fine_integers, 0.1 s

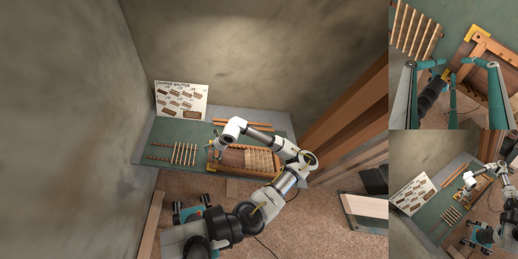R 423 -206 116, 9 20 -97, -34 -91 -22, 46, tips 0 -29 199, 25 15 199, -26 15 200. Base. Camera 117 -26 998, 49 -10 -86, -21 -98 -1
42254,-20593,11588,-28758,5155,-754,4599,0,-2906,19940,2531,1493,19946,-2583,1477,19983,0,0,0

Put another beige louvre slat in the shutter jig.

44870,-12485,11612,-29701,5308,-568,4625,0,-2832,19931,2514,1491,19948,-2556,1471,19980,10,9,2
